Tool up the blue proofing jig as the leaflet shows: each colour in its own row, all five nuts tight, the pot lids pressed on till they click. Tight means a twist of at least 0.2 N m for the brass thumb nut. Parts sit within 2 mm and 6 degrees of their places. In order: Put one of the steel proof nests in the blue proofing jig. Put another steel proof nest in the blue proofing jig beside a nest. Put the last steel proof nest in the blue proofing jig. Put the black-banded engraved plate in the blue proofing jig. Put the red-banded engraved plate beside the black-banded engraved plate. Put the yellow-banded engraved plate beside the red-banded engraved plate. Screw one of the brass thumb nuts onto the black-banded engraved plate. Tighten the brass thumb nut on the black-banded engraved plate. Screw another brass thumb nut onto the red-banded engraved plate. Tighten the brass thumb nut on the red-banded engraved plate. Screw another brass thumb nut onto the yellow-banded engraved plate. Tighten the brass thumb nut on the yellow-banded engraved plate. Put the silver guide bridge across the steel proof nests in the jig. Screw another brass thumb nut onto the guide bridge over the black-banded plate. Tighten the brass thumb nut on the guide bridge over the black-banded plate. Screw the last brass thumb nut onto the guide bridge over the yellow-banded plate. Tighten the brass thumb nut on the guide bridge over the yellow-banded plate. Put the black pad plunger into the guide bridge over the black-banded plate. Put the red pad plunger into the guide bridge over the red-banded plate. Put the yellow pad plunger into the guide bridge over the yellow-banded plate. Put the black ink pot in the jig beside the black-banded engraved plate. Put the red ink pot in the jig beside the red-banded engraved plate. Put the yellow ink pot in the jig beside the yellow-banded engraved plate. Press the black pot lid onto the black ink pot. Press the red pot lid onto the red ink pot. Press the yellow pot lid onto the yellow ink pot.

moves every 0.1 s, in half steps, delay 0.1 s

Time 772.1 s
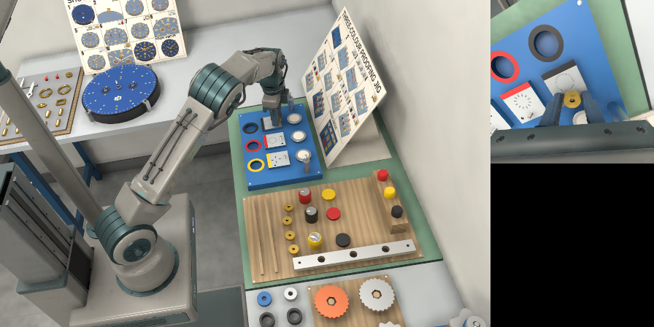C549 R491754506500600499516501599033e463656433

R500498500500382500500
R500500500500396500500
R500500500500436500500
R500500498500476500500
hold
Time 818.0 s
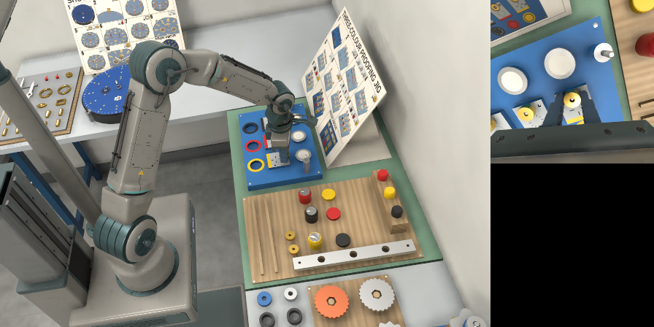C549 R495754466500600500472500404026e435637436

R500500498500624500500
R500500498500622500500
R500500498500612502500
R500500498500596502500
R500500498498560500500
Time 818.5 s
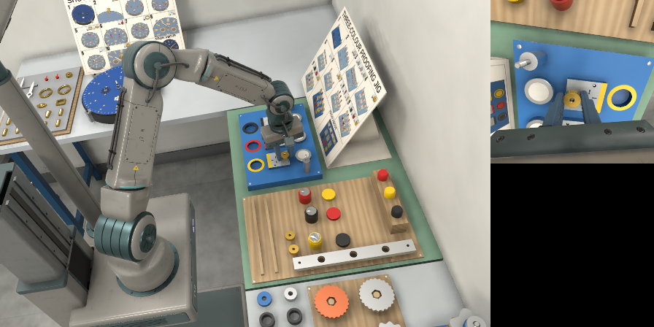C549 R495754466500600500402500479026e428641444

R500500498498518500510
R498500498500464500507
R500500498500424500500
R500500500500396500500e519488476
R500500502500382500500
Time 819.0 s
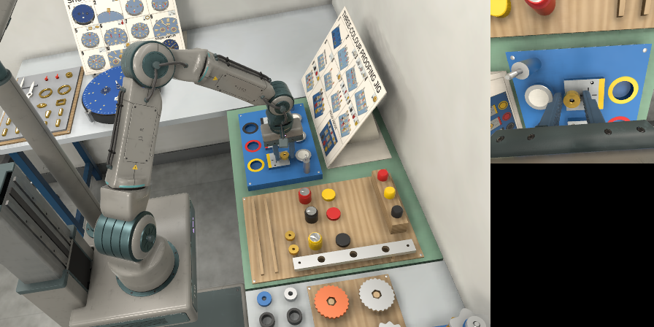C549 R495754466500600500402500480033e429641444

R498500500500376500500
R500498498500376500500
R502500500500376500500
R500500502500376500500
R500500500500376500500
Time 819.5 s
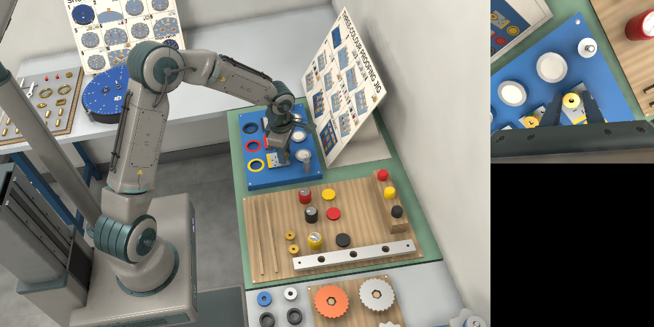C549 R495754466500600499473499404033e435638436

R500498498500376500500
R500498500500376500500
R500500500500376500500
R500500500500376500500e524496475
R500500500502376500500
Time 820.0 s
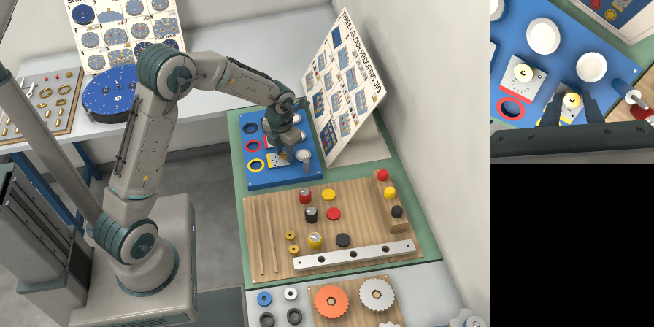C549 R495754466500600499575500433033e442636428

R500500500502376500500
R500500498500376500500
R500500500500376500500
R500500500500376500500
R500500500500376500500
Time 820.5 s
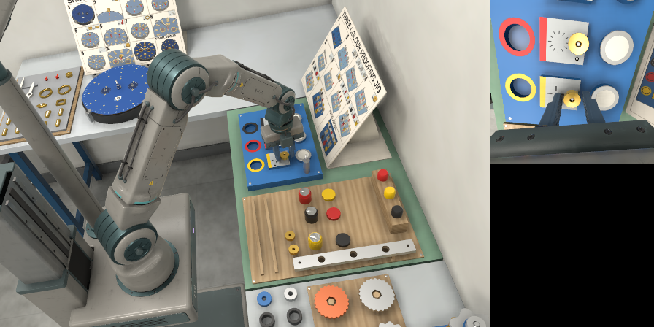C549 R495754466499600500592501538033e449635420

R500500500500378498500e522504475
R498500500500388500500
R498498500500404500500
R500498500502442500500
R500500500502478500500
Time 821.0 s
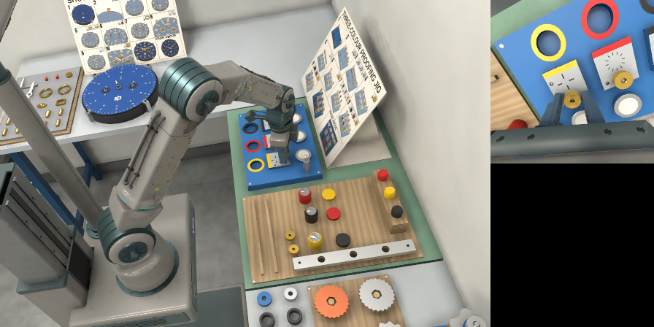C549 R495754466499600500516501599033e456637413

R500500500500496500500
hold
R500500498500508500467
R500500498500540500500
R500500500500576500500
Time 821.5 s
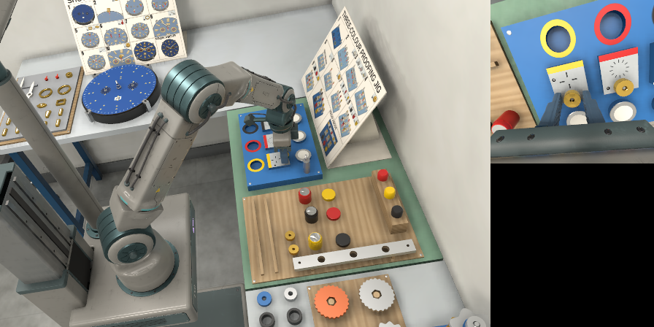C549 R495754466499600500507500600031e456637412

R500500500500604500500
R500500500500618500500e469494532
R500500500500622502500
R500502500500624502500
R500502500500624502500
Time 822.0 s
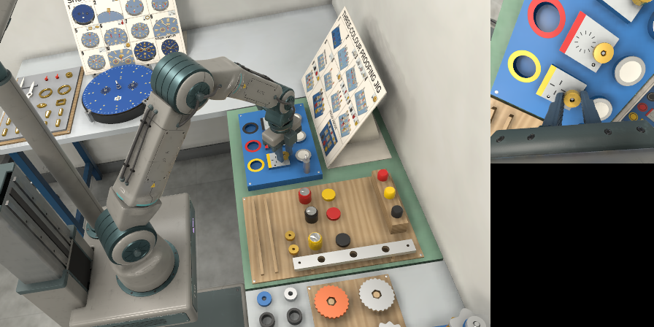C549 R495754466500600500582500557026e450636419

R500502500500624502500
R500502500500624502500
R500502500500624502500e471504536
R500502500500624502500
R500502500500624502500
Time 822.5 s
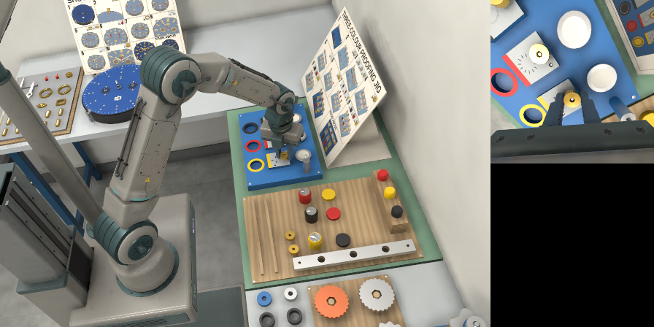C549 R495754466500600500587500451026e443635426

R500502500500624502500
R500502500500624502500
R500502500500624502500
R500502498500624500500
R500502498500626500500
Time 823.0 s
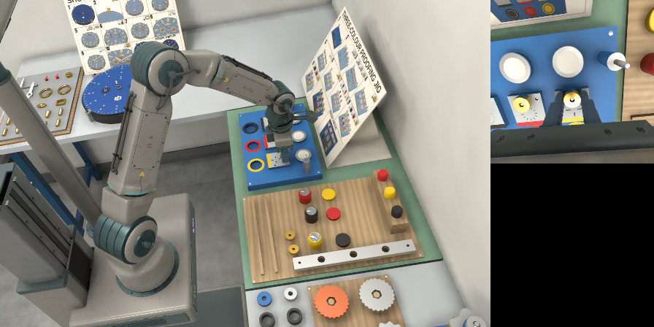C549 R495754466500600500495500400026e437637434

R500502498500626500500e471516538
R500502498500624500500
R500502498500622500500
R500502498500612502500
R500502500498596502500
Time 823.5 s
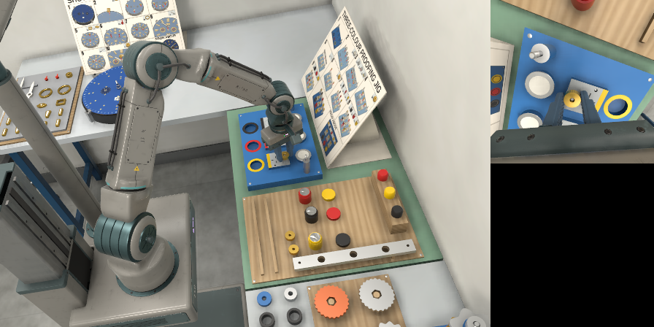C549 R495754466500600500408500461026e429641443

R500502500498560500500
R500502500500516500510
R500502498500460500507
R500500498500416500500
R498498500500390500500
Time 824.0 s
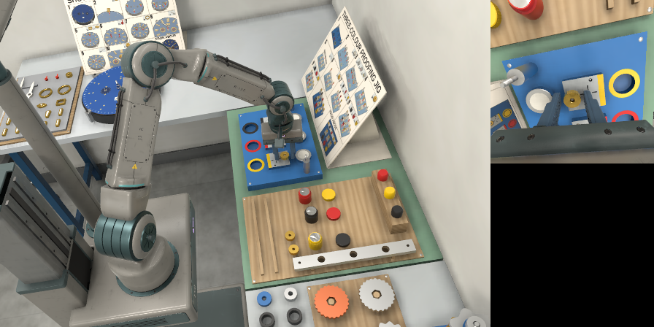C549 R495754466500600500400500494032e427642446

R500498500500380500500e522484471
R500500500500376500500
R500500500500376500500
R500500500500376500500
R500500500500376500500
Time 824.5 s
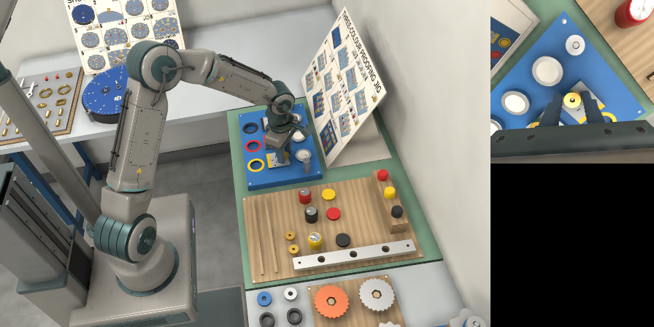C549 R495754466500600499456499410033e434638438

R502500500502376500500
R500500498500376500500
R500498498500376500500
R500498502500376500500e522496475
R500500500500376500500
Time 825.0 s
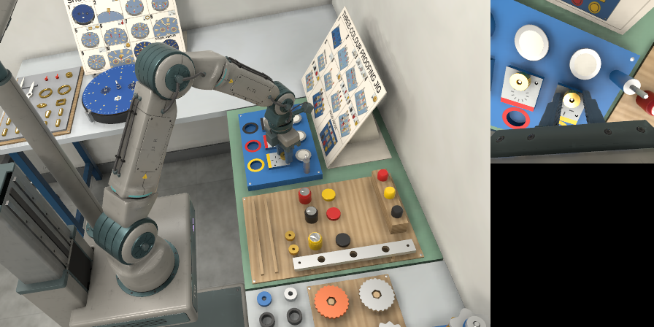C549 R495754466500600499561500421033e441636429

R500500500500376500500
R500500500500376500500
R500500500500376500500
R498500500500376500500
R500500498500376500500
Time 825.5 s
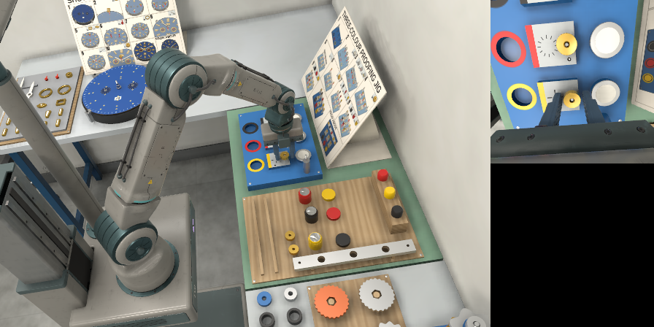C549 R495754466500600500598500520033e448636422

R500500498500376500500
R500500500500376500500e524504473
R500500500502376500500
R500498500502378500500
R500500498500384500500
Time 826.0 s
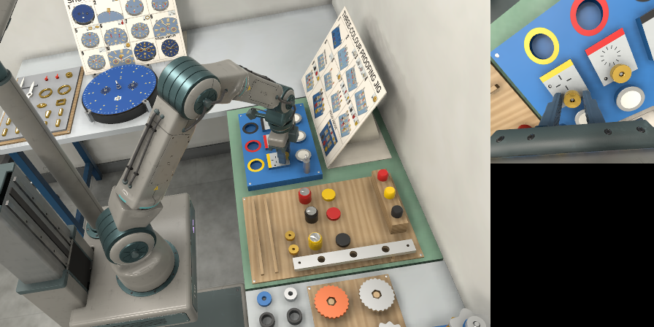C549 R495754466500600500525500597033e455637414

R498500500500396500500
R500500500500434500500
hold
hold
hold
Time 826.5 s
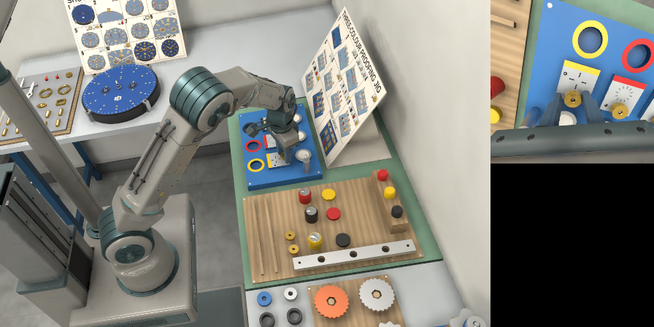C549 R495754466499600500455500589033e460639409

R500500500500544500467
R500500500500586500500e474490527
R500500500500612500500
R500500500500620500500
R500500500500624500500
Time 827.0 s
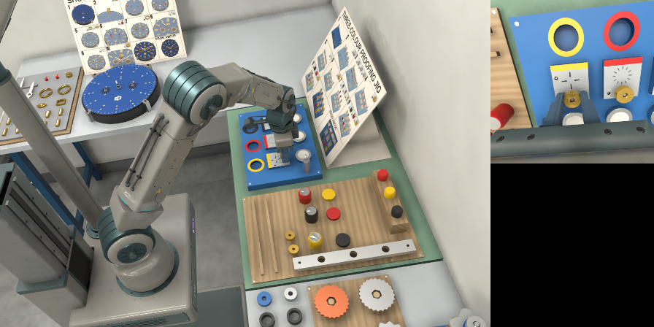C549 R495754466499600500503500600025e456637413

R500500500500624500500
R500500500500624500500
R500500500500624500500
R500500500500624502500
R500500498500624502500e471500534
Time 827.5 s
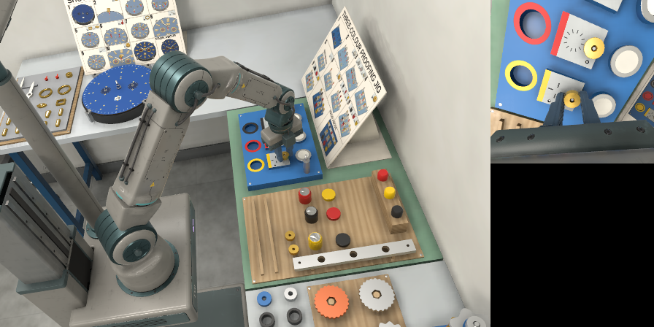C549 R495754466500600500591500541024e449636420

R500500498500624502500
R500500498498624502500
R500500498498624502500
R500500498500624502500
R500500498500624502500
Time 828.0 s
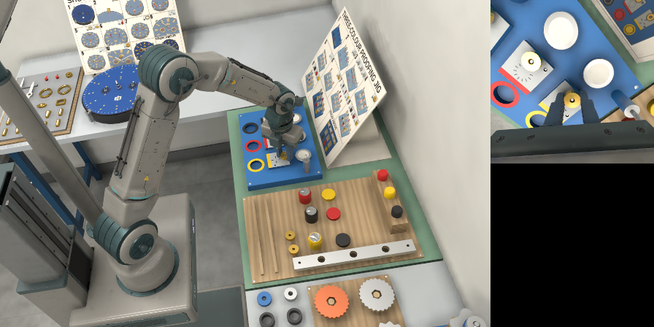C549 R495754466500600500577500436024e442636428

R498500498500624502500
R498500500500626502500
R498500500500626502500e471512536
R498500500500624500500
R498500498500624500500
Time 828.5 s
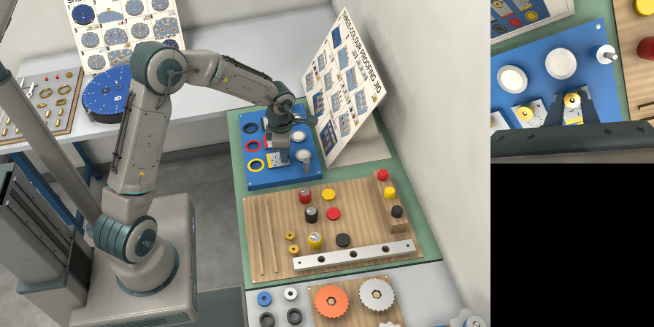C549 R495754466500600500476500403024e435638436

R498500498500624500500
R500500498500622500500
R500500500500616502500
R500500500500604502500e475520535
R500500500500566500500
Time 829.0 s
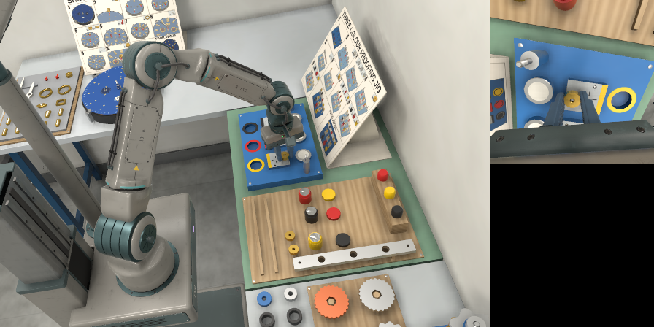C549 R495754466500600500403500477024e429641444

hold
hold
hold
R500500500498540500500
R500500500498572500500
